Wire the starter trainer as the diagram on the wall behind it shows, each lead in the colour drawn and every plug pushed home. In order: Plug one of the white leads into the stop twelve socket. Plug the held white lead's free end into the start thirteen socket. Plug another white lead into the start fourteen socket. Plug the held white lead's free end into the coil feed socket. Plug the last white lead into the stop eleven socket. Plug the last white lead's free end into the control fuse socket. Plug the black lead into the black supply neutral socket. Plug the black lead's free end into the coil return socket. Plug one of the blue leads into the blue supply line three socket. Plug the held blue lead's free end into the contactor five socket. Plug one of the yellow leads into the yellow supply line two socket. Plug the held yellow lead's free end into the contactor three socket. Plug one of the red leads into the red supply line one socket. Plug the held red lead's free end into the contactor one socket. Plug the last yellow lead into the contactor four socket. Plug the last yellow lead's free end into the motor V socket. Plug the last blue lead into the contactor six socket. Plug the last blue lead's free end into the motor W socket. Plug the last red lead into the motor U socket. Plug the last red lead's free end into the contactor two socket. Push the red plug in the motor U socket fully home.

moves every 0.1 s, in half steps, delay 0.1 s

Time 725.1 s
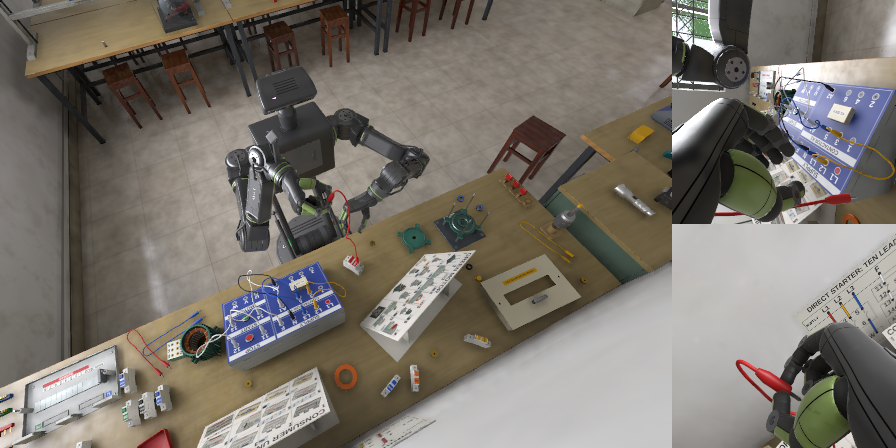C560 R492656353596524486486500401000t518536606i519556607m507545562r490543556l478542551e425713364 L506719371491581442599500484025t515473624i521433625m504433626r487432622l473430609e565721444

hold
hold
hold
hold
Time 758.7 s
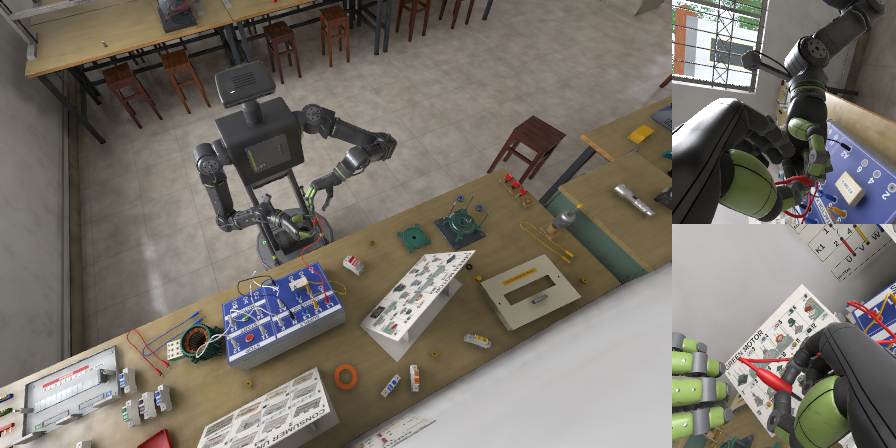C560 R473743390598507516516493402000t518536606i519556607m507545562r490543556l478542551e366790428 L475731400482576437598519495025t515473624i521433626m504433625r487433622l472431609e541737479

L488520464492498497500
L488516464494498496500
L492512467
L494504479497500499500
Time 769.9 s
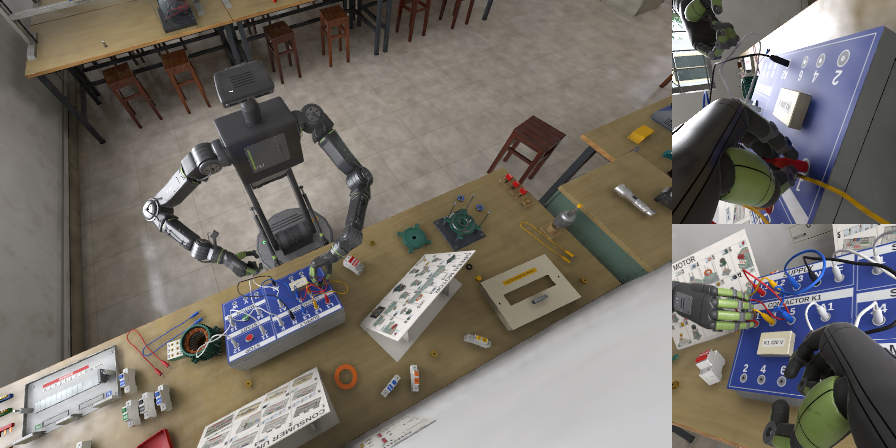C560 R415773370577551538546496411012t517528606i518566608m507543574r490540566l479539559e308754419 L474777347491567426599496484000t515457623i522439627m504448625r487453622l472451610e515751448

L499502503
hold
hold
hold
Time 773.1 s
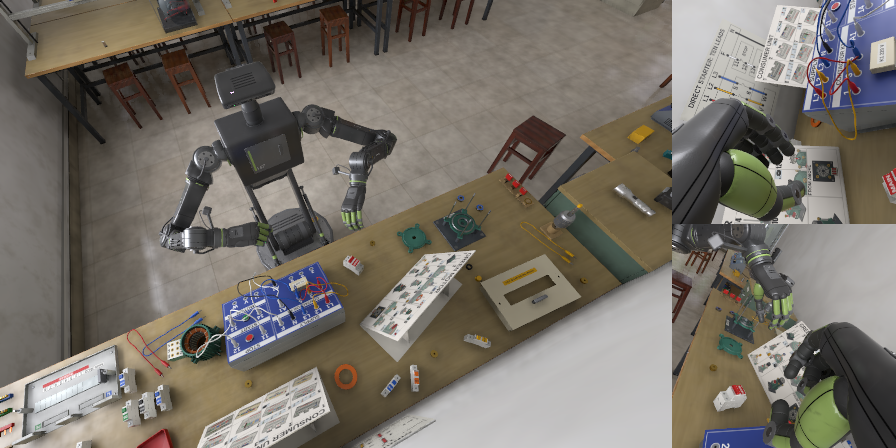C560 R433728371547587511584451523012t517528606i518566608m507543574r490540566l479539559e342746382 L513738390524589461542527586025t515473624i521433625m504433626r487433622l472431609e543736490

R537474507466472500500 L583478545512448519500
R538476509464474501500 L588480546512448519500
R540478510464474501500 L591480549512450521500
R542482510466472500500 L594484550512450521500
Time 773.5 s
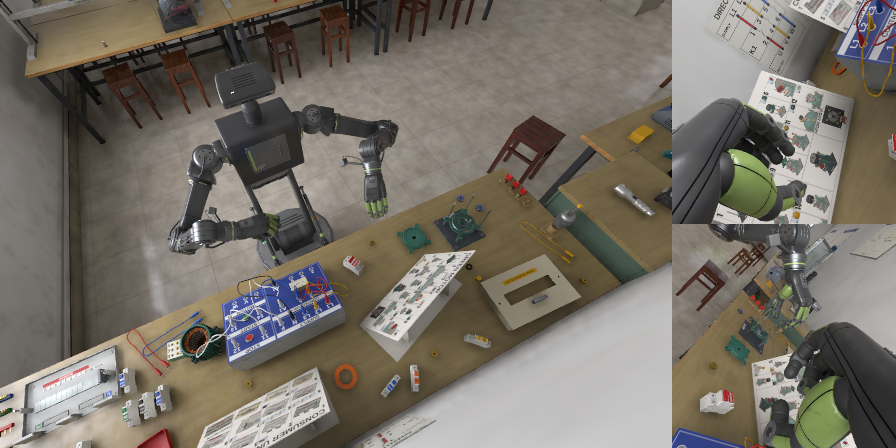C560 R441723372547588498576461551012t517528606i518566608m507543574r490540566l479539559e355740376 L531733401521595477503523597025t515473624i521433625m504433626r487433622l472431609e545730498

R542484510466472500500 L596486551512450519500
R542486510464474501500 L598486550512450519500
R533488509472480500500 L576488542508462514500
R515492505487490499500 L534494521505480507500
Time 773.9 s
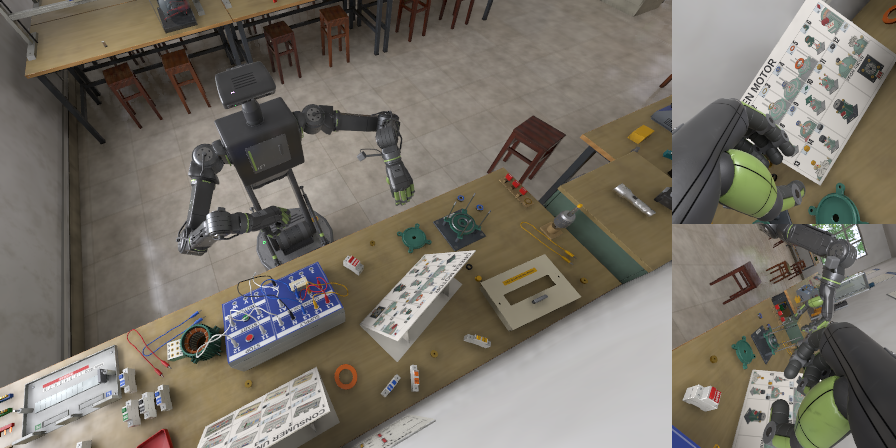C560 R449720373547587486565476572012t517528606i518566608m507543574r490540566l479539559e364736373 L550731411513599490469514594025t515473624i521433625m504433626r487433622l472431609e546727503

hold
L493496498
L496496500
hold
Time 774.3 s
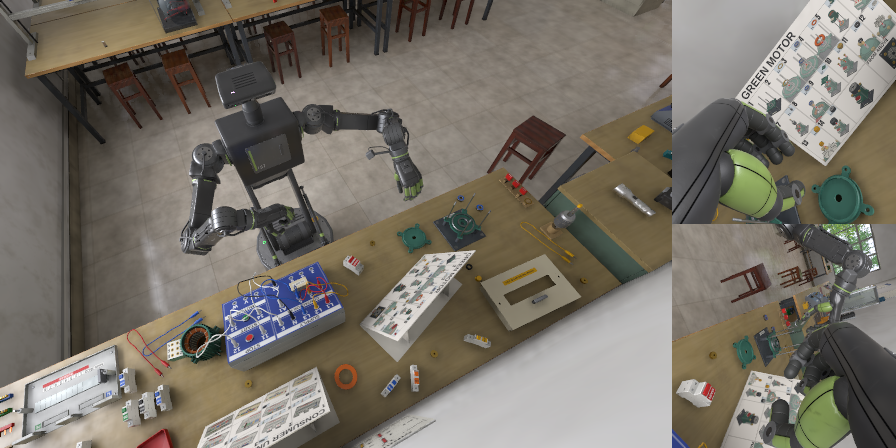C560 R451719373548586484562480576012t517528606i518566608m507543574r490540566l479539559e366735373 L554731414510599493460511591025t515473624i521433625m504433626r487433622l472431609e546726504

hold
R498498501 L496498501
R496498500
hold
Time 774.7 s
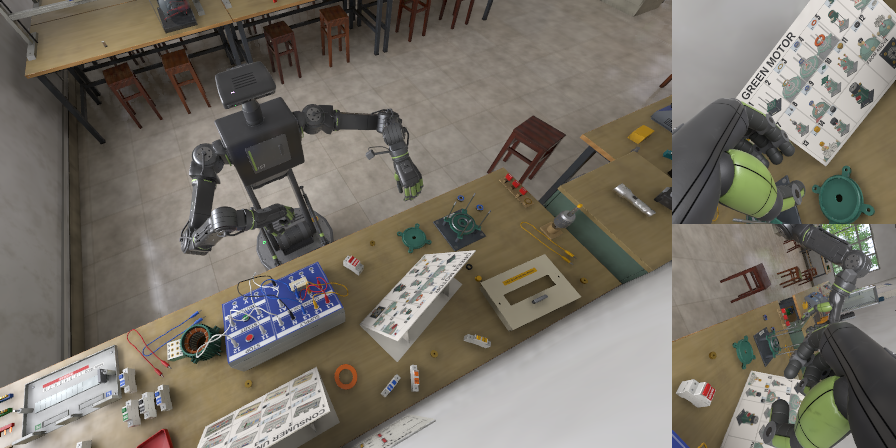C560 R452719373548586484562480576012t517528606i518566608m507543574r490540566l479539559e366735373 L554731414510599493460511591025t515473624i521433625m504433626r487433622l472431609e546726504

L496498500
hold
hold
Lt500504501i500495502m500504497r500501499
Lt499516502i498482503m501516486r501512493l501505499
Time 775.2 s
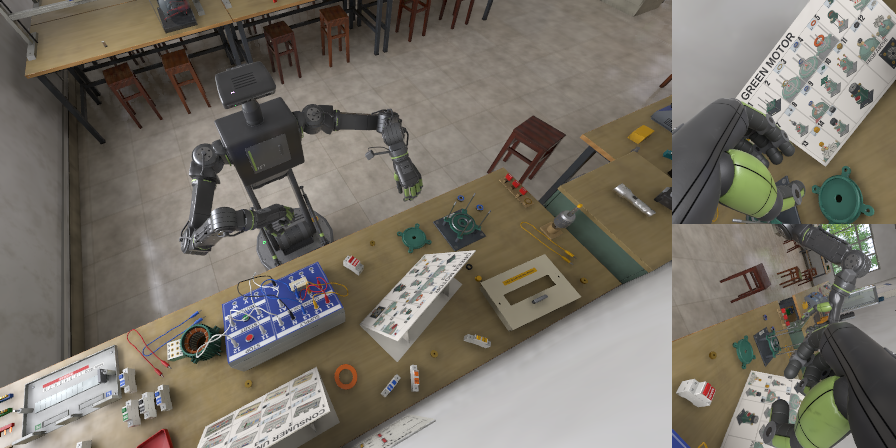C560 R452719373548586484562480576012t517528606i518566608m507543574r490540566l479539559e366735373 L554731414511599493460511591025t515473624i521433625m504433625r487433622l472431609e546726504

Lt500529501i496472501m502521469r502523476l505522488
Lt501532498i495469497m502519460r502526457l508531468
Lt501524497i496479496m501508468r503513457l506524458
Lt500513497m500500482r501503471l502508467
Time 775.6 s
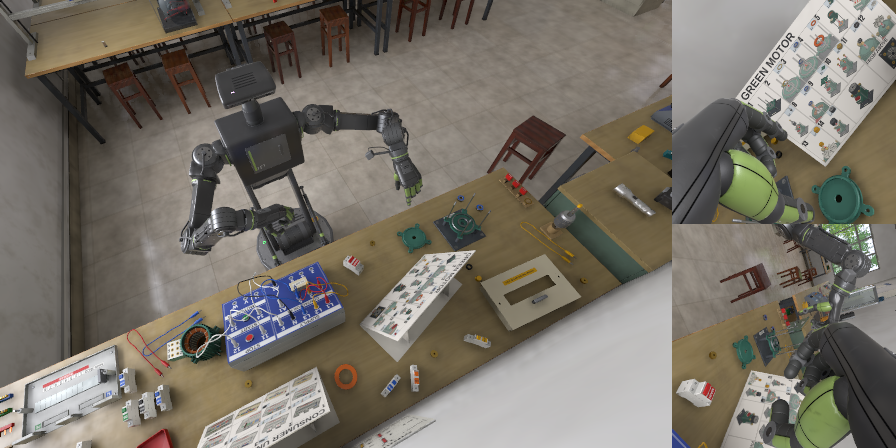C560 R452719373548586484562480576012t517528606i518566608m507543574r490540566l479539559e366735373 L554731414510599493460511591060t515504625i517400626m506457588r491460587l479459587e546726504

Lm500500492r500500490l499498484
Lm500500496r500500498l500499495
Lr500500498l500500498
Rt501498504i499504506m499500505r500499501 Lr500500497l500500497
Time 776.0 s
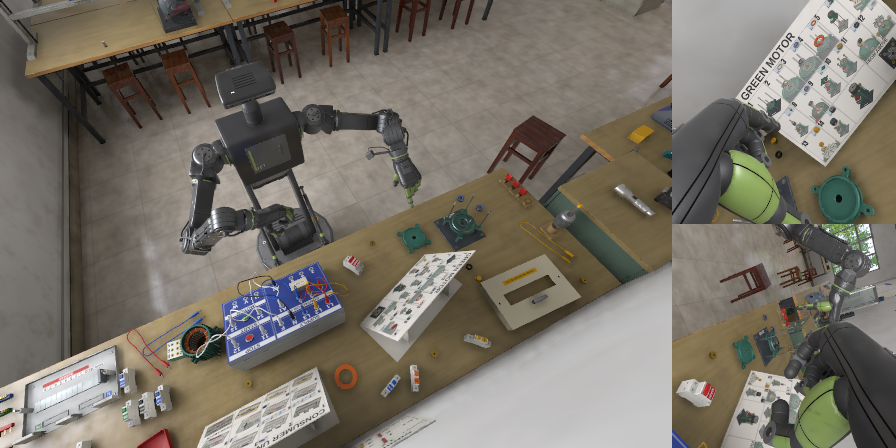C560 R452719373548586484562480576012t517528606i518566608m507543574r490540566l479539559e366735373 L554731414511599493460511591071t515512623i515396624m506457575r490460569l479461563e546726504

Rt501487514i499516515m499503521r500498512l501498506 Ll500500498
Rt500473518i500530516m498524542r499508537l501500526 Ll500500498
Rt499467513i503533509m498555545r496542553l497523546
Rt499474504i505522502m499553529r498568540l491557539
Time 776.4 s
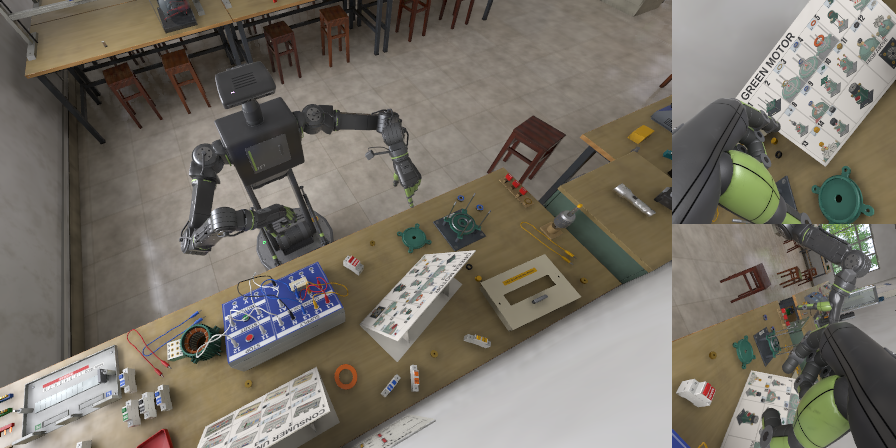C560 R452719373548586484562480576048t518509623i516590625m504554607r489541592l480537577e366735373 L554731414510599493460511591071t515512623i515396624m506457575r491460566l479461560e546726504

Rt498487499m500539509l492562516
Rt498494498i502502499m500518499r500524501l497538498
Rm500508499r500509499l501514495
Ri500501500l501504498
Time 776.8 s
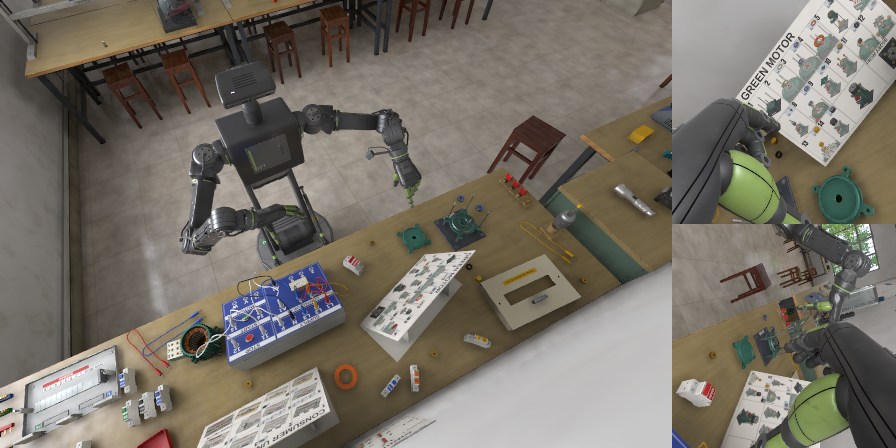C560 R452719373548586484562480576096t516489623i521605624m504605625r488602622l472599605e366735373 L554731414510599493460511591071t515512623i515396624m506457575r491460566l479461560e546726504

R505498502496496500500t500513501i500487501m500490500r500492499l500478505 L509496507501494502500t500486501i500509501
R524498506483486500500t500517501i500483501m500488500l500484506 L542496525505480507500t500484501i500512501
R541496508470478501500t500515501m500488500r500490499l500494503 L571494540507468512500t500486498i500511500
R548494509467474502500t500512500i500489500m500488500r500488500l500493500 L583494545508462516500t500491493
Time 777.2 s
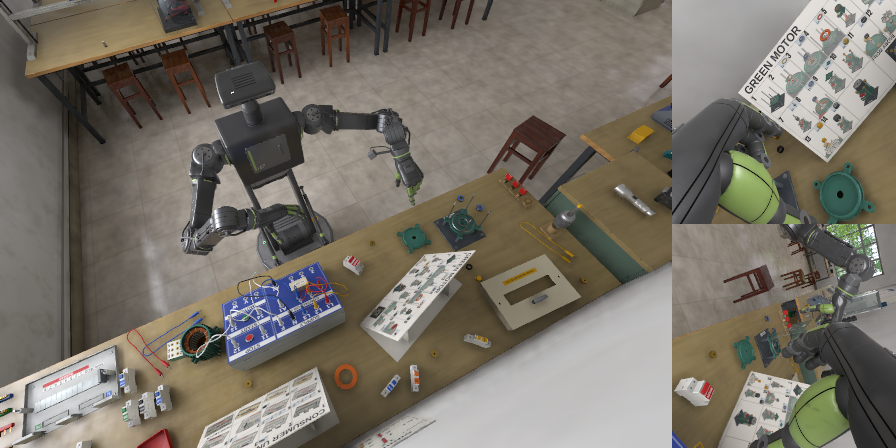C560 R455719374550584480556486581077t515502624i521591625m504596625r488596621l472584610e372732372 L560731417507600496451507587052t515499624i515407627m506457575r491460566l479461560e546725505

R540496509472478500500t500514500i500487500m500488500r500487500l500489500 L571496540507468512500t501489486i500508489
R519498506485488499500t500514500i500487500m500488500r500487500 L536496521504482505500t501490485i501512482
R501498502t500511500i500488500m500488500r500488500l500491500 Lt501489489i501510484
Rt500509500i500489500m500488500r500488500l500496500 Lt501488494i501509491
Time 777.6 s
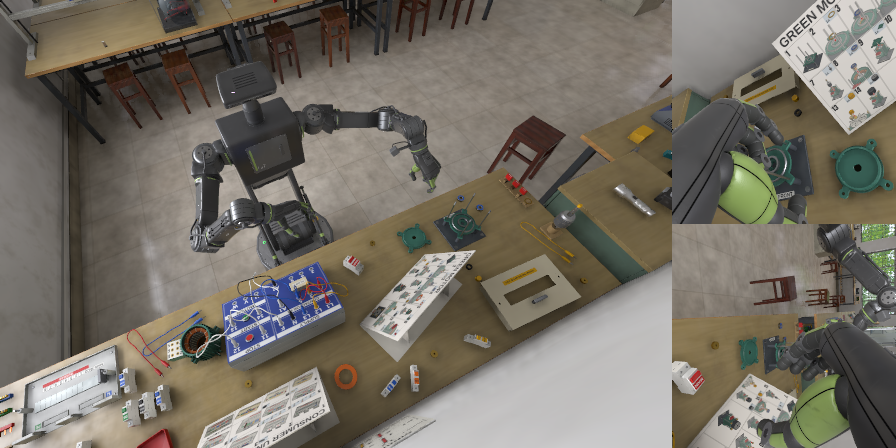C560 R463719375552581473545500589047t515517624i521576625m504582625r488581621l472575610e377729372 L572730424500600500436500576032t516485610i516421612m506457575r491460566l479461560e546724505

Rt500508500i500496500m500488500r500488500l500496500 L494498500500500500500t501492498i501507498
Rt500502500i500495500m500495500r500495500l500498500 Lt500499499i500504499m500500499r499499499l500500499
Rt500503500m500495500r500496500 Li500502500r499500500l500499500
Rt500503499m500499500 Lt500501500i500503500
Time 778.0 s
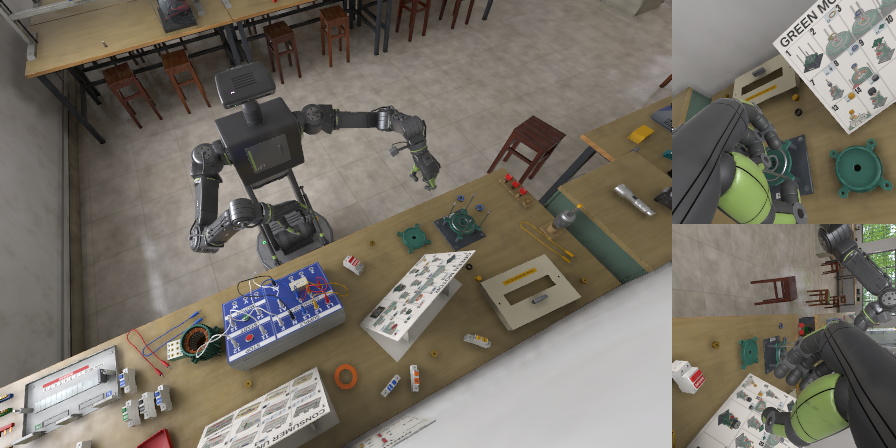C560 R462719375552581473545500589030t515524624i521568625m504570625r488569621l472570610e377729372 L571730424500600500435500576020t517477606i517428607m506457574r490460566l479461559e546724506

Rt501510498i500495499m500497499 Lt500499500
Rt500503500i500498500m500499500 L496496501i500501500
Rt500507498i500496499m500497499 Lt500495499i501505499m500500499r500499499l501500499
Rt499496501i500503500m500500501 Lt500499500i500502500m501500500r500499500l501501500
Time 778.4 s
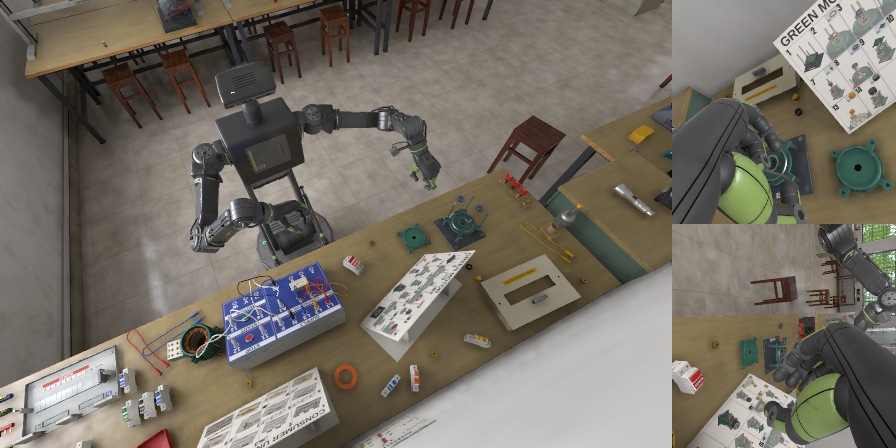C560 R462719375552581473546500589020t516530624i521564625m504567625r488568621l472570610e377729372 L571730424500600500435500576019t517477606i517430607m506457574r490460566l478460560e546724506

Lt500495499i501506498m500500498r500499498l500500498 B499504499
Ri500503501 Lt500500501i499498501m500500501r500500501l500501500 B498509497
B498514495
B497518493
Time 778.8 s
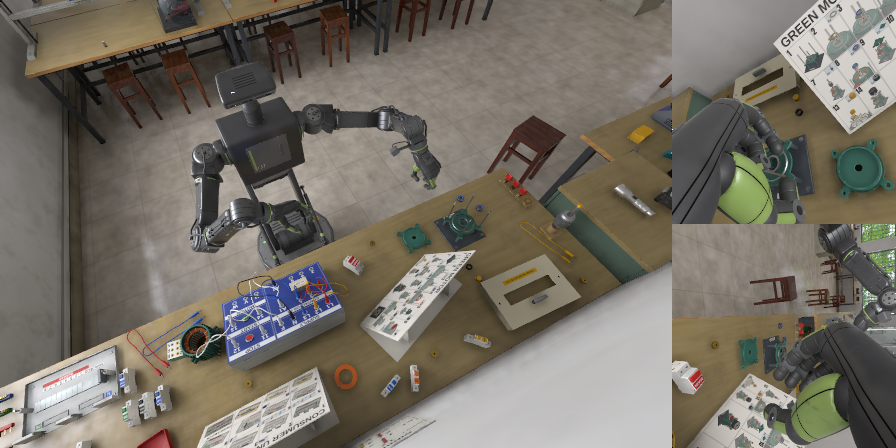C560 R463719375552581473546500589025t515527624i521567625m504567626r488568621l472570610e379729374 L572730424500600500436500577014t517474606i517433607m506457573r490460565l478461559e549724507

Li500499500 B496523492
B496527490
B495532489
B494536487
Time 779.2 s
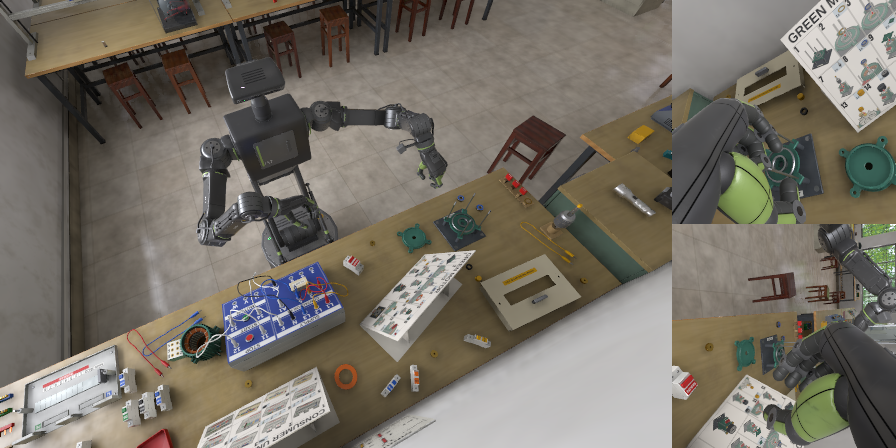C560 R469718381551581472548500588025t515527624i521567626m504567626r488568621l472570610e385729382 L579730426500600500438500578016t517475607i517431608m506457574r490460566l479461559e559724510

B494540486
B494543484
B493547483
B492550482
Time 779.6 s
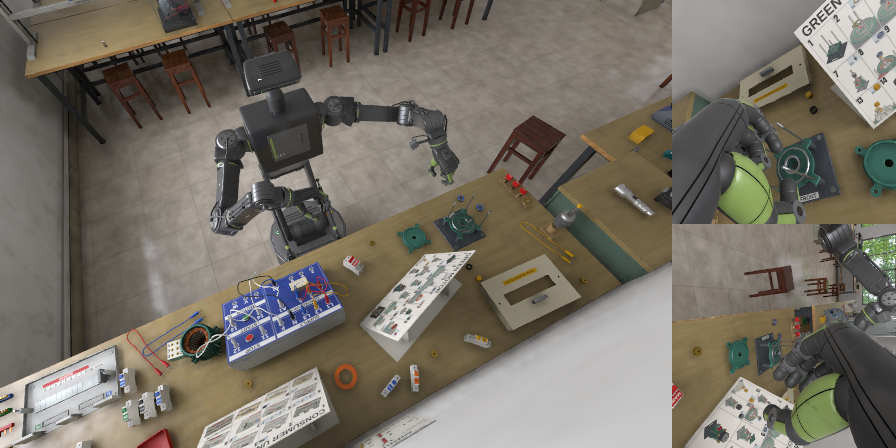C560 R479719388550581469552500585025t515527624i521567626m504567626r488568621l472570610e396729394 L591730429500600500441500581016t517475607i517431608m506457574r490460566l479461559e575724513

B492553481
B491556480
R498498501 B491559479
B491561478
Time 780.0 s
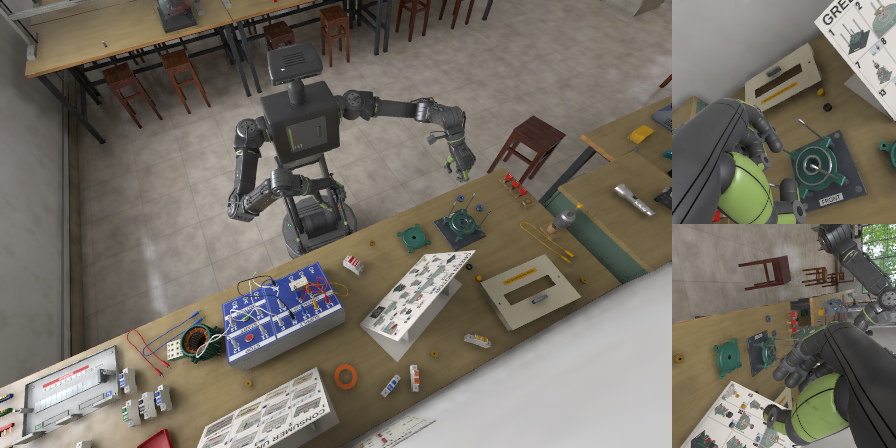C560 R493719398548581466557500582025t515527624i521567626m504567626r488568621l472570610e410729409 L607730433500600500446500584016t517475607i517431608m506457574r490460566l479461559e596724518

B491562478
B491563477
B491564477
B490565477
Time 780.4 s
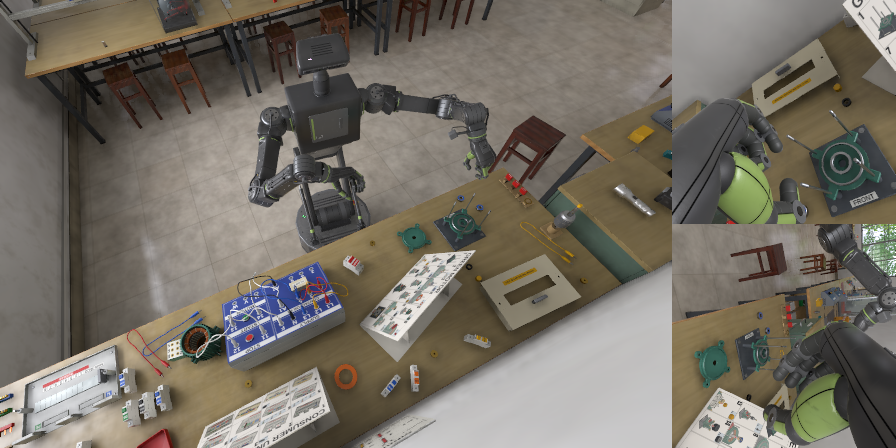C560 R510719409546581463563500578025t515527624i521567626m504567626r488568621l472570610e428729425 L626730435500600500452500588016t517475607i517431608m506457574r490460566l479461559e621724520

B490566477
B490566476
B491565477
B491564477
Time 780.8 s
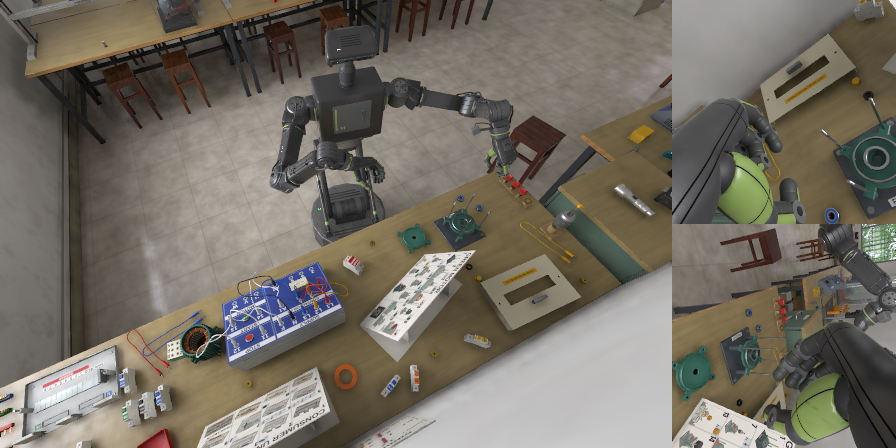C560 R528718418543581460568500573025t515527624i521567626m504567626r488568621l472570610e447729440 L646730437500600500458500591016t517475607i517431608m506457574r490460566l479461559e647724522

B491563477
B490561478
B491559479
B491558480
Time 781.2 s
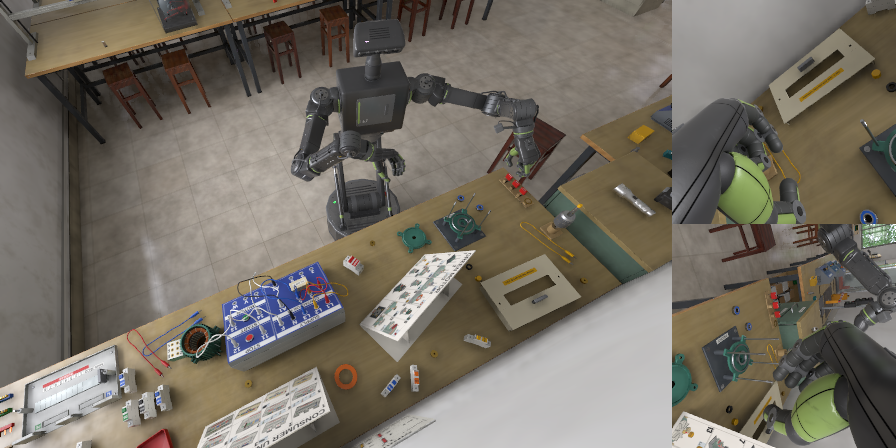C560 R545719426540581457573500569025t515527624i521567626m504567626r488568621l472570610e466729453 L664731436500600500465500594016t517475607i517431608m506457574r490460566l479461559e671724522

B492555480
B492552481
B493549482
B493546484
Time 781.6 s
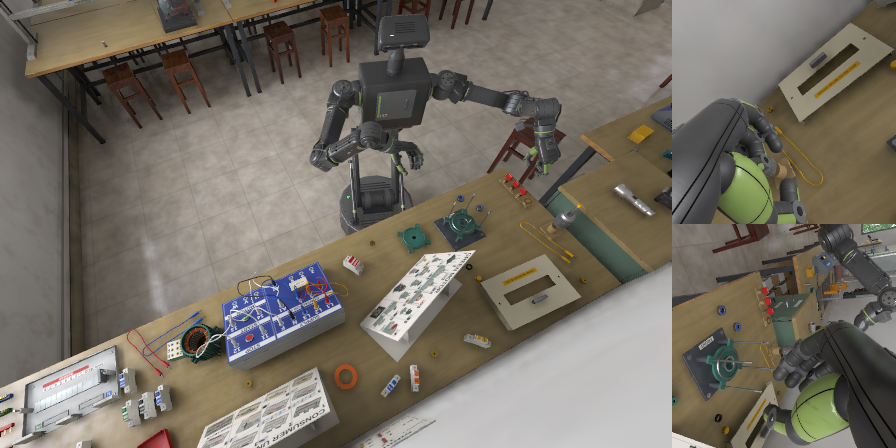C560 R561719432538581455576500564025t515527624i521567626m504567626r488568621l472570610e483729464 L681731435500600500470500595016t517475607i517431608m506457574r490460566l479461559e691724520

B493542485
B494538486
B495534488
B495530489
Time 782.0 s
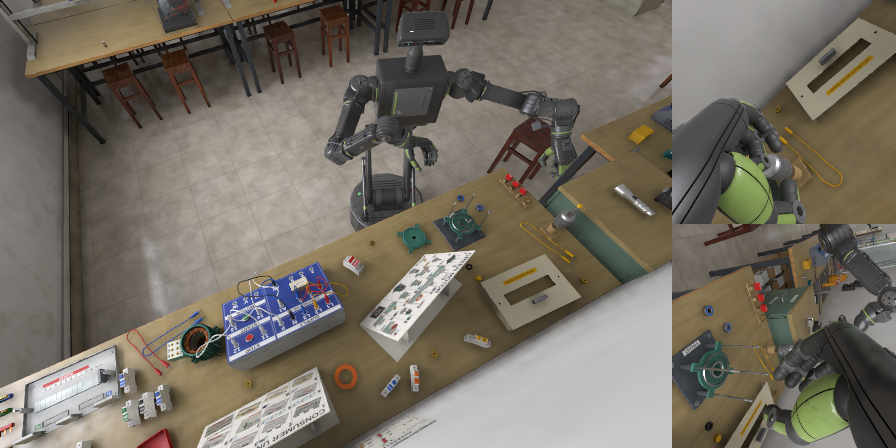C560 R574718436536581453579500561025t515527624i521567626m504567626r488568621l472570610e496729470 L693730434500600500474500597016t517475607i517431608m506457574r490460566l479461559e707724518

B496526491
B497521492
B497517494
B498512496
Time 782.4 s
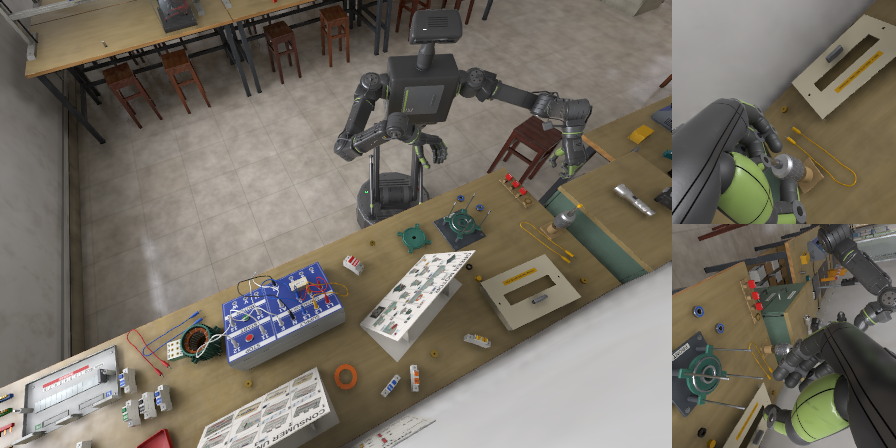C560 R581719438534581452581500559025t515527624i521567626m504567626r488568621l472570610e504729474 L700731433500600500477500597016t517475607i517431608m506457574r490460566l479461559e715724517

B499507498
hold
hold
hold
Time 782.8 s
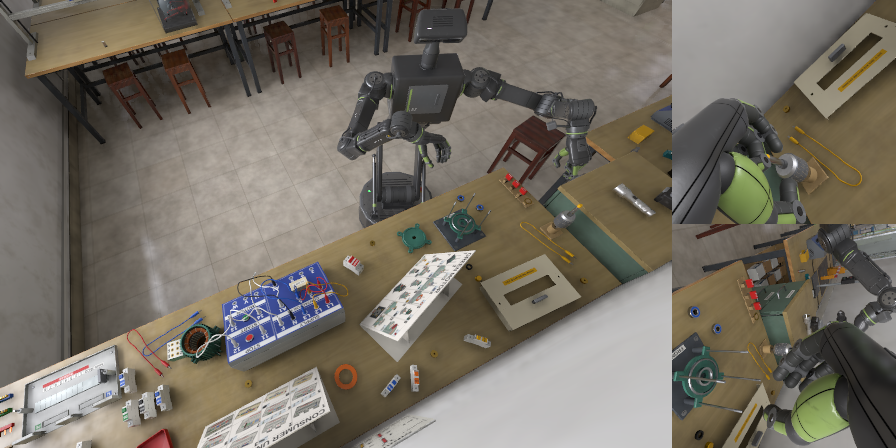C560 R583719438534581452581500558025t515527624i521567626m504567626r488568621l472570610e505729475 L702730433500600500477500597016t517475607i517431608m506457574r490460566l479461559e717724517

hold
hold
hold
hold
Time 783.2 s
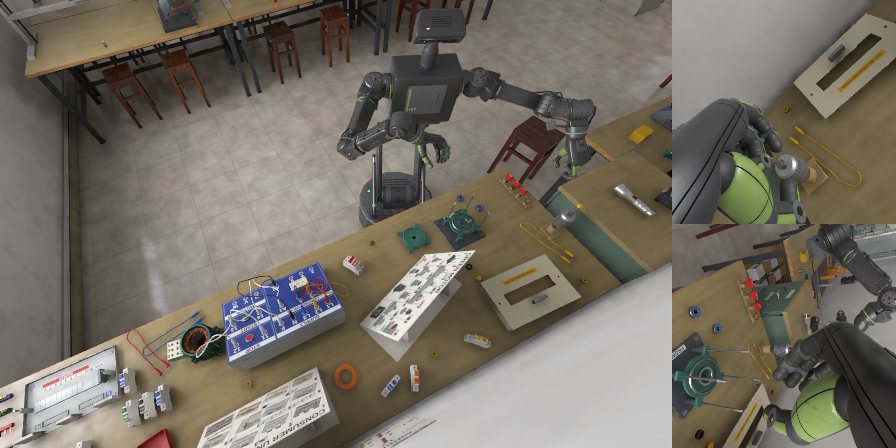C560 R583719438534581452581500558025t515527624i521567626m504567626r488568621l472570610e506729475 L702730433500600500477500597016t517475607i517431608m506457574r490460566l479461559e717724517

hold
L500540496
L505582490
L508602488
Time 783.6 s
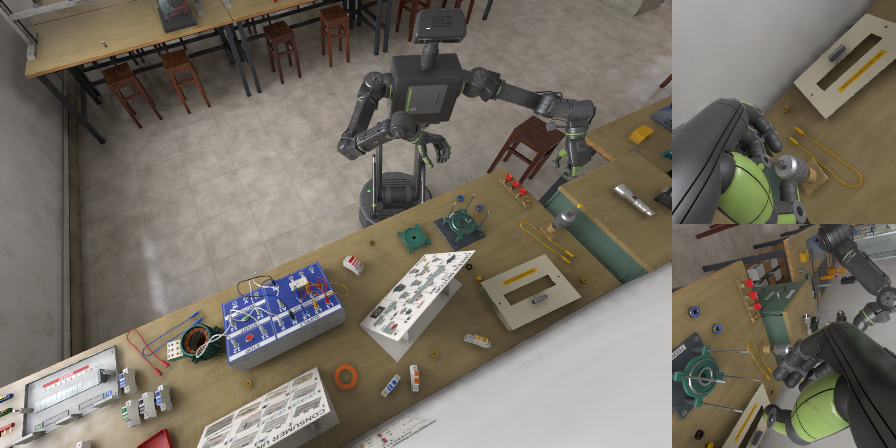C560 R582719438534581452581500558025t515527624i521567626m504567626r488568621l472570610e505729475 L702736432500600500478500597016t517475607i517431608m506457574r490460566l479461559e718726520

L507600489
R499498503 L505600490
L503600492
L502602493
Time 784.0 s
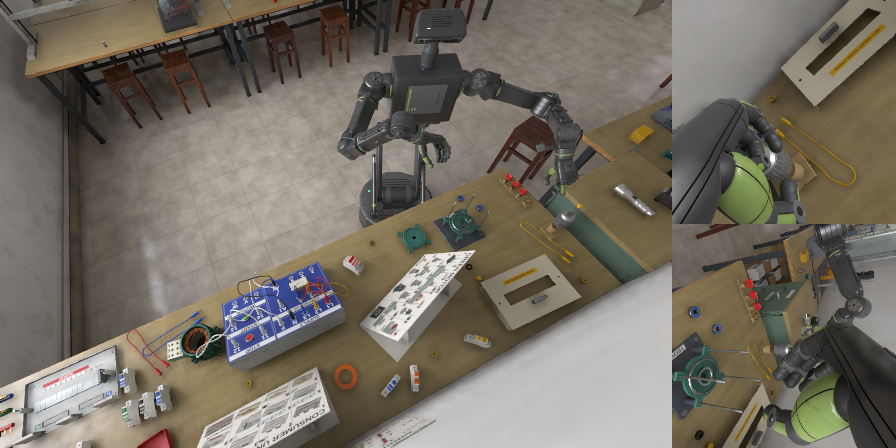C560 R583719438534581452581500558025t515527624i521567626m504567626r488568621l472570610e506729475 L704759429500600500477500597016t517475607i517431608m506457574r490460566l479461559e718730524

L502600495
L500600496
L501600497
L499600498
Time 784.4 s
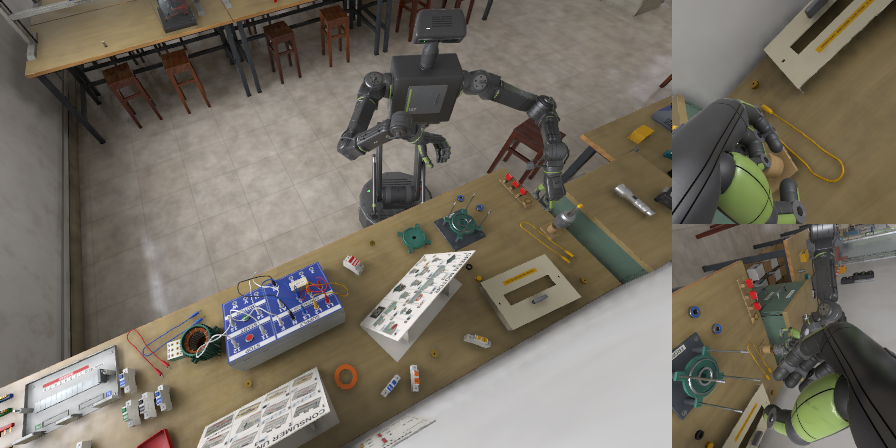C560 R583719438534581452581500558025t515527624i521567626m504567626r488568621l472570610e506729475 L705781427500600500478500597016t517475607i517431608m506457574r490460566l479461559e717737526

L500600500
L500600500
L500594500e483534494
L498556501
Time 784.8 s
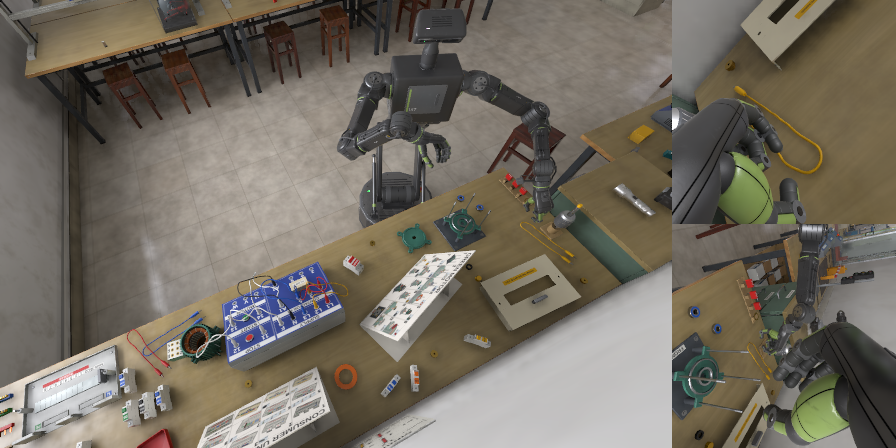C560 R583719438534581452581500558025t515527624i521567626m504567626r488568621l472570610e506729475 L706803426500600501478500597016t517475607i517431608m506457574r490460566l479461559e714745525

L498516501
hold
hold
hold
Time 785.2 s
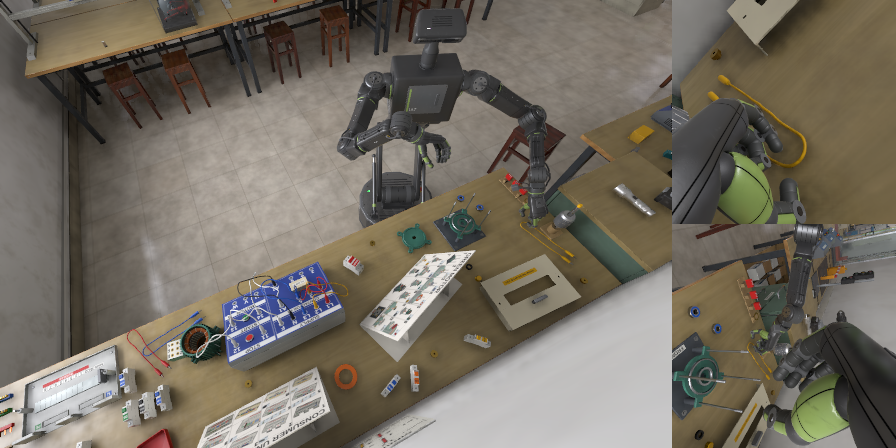C560 R583719438534581452581500558025t515527624i521567626m504567626r488568621l472570610e505729475 L706808426500600500477500597016t517475607i517431608m506457574r490460566l479461559e713745524

hold
hold
L496494501
hold
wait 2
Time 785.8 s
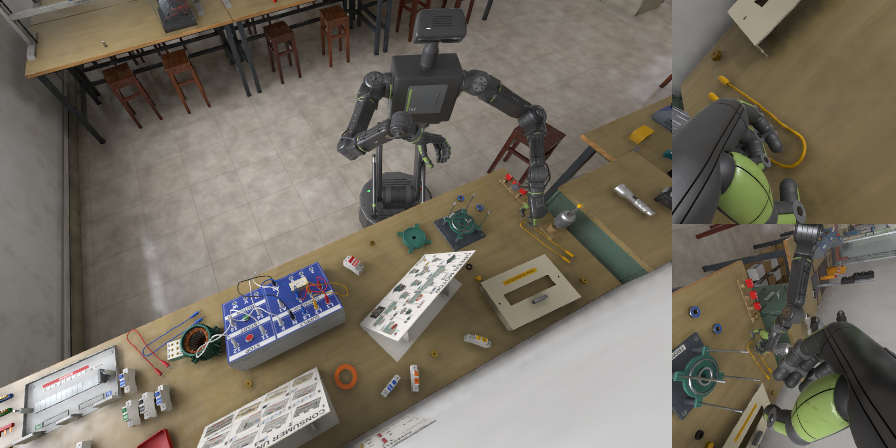C560 R583719438534581452581500558025t515527624i521567626m504567626r488568621l472570610e506729475 L705808426501600500477500597016t517475607i517431608m506457574r490460566l479461559e713745524

L499506503
L499516503
L498522501
L498518501
L499510503
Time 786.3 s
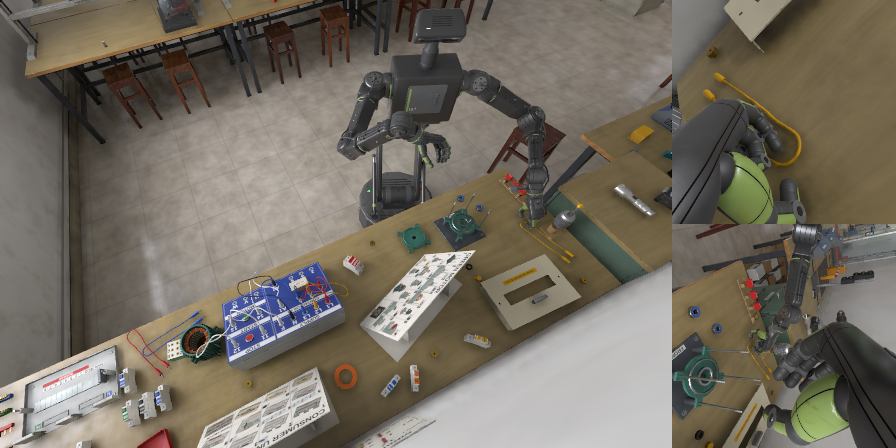C560 R583719438534581452581500558025t515527624i521567626m504567626r488568621l472570610e506729475 L705812426500600500478500597016t517475607i517431608m506457574r490460566l479461559e712747524

hold
hold
hold
L489500517503502501500
